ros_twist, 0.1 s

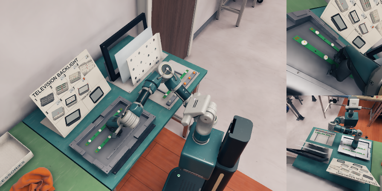R 493 78 12, 1 -2 -100, 98 -17 1, 3, tips 18 34 106, 18 57 108, 7 45 65, -10 42 58, -22 41 52. Base. Camera 29 692 1205, 27 -59 -76, -91 -42 -1

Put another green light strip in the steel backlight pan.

twist: {linear: {x: 0.000, y: 0.000, z: 0.000}, angular: {x: 0.00, y: 0.00, z: 0.00}}
gripper: {position: 0.005}
thumb: {thumb_x: 0.000, thumb_y: -0.010, thumb_z: 0.011}
index: {index_x: 0.000, index_y: 0.011, index_z: 0.001}
middle: {middle_x: 0.000, middle_y: 0.000, middle_z: 0.000}
ring: {ring_x: 0.000, ring_y: 0.000, ring_z: 0.000}
little: {little_x: 0.000, little_y: 0.000, little_z: 0.000}
cmd_vel: {linear: {x: 0.000, y: 0.000}, angular: {z: 0.00}}
